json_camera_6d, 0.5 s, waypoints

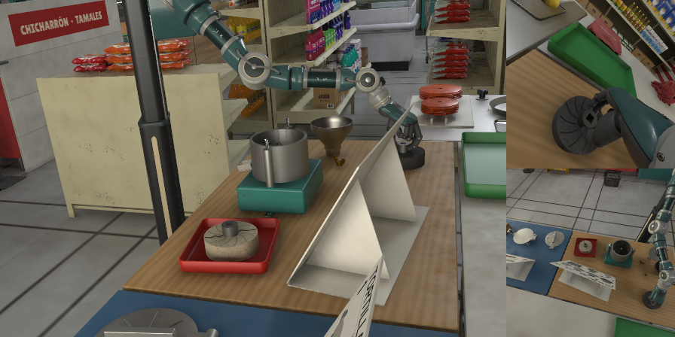R 443 -69 1553, 9 93 36, 90 8 -43, 27, tips 14 26 124, 24 68 126, 6 67 125, -10 40 63, -21 39 57. Base. Camera 588, -9 -93 -36
{"arm": {"position": [0.443, -0.069, 1.553], "rotation": [0.424, -0.358, 0.832, 0.901, 0.079, -0.425], "gripper": 0.027, "thumb": [0.014, 0.026, 0.124], "index": [0.024, 0.068, 0.126], "middle": [0.006, 0.067, 0.125], "ring": [-0.010, 0.040, 0.063], "little": [-0.021, 0.039, 0.057]}, "base": [0.000, 0.000, 0.000]}

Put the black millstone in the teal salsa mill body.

{"arm": {"position": [0.372, -0.159, 1.503], "rotation": [0.504, -0.350, 0.789, 0.859, 0.113, -0.499], "gripper": 0.008, "thumb": [0.019, 0.062, 0.108], "index": [0.020, 0.045, 0.117], "middle": [0.005, 0.051, 0.118], "ring": [-0.010, 0.041, 0.057], "little": [-0.021, 0.041, 0.052]}, "base": [0.000, 0.000, 0.000]}
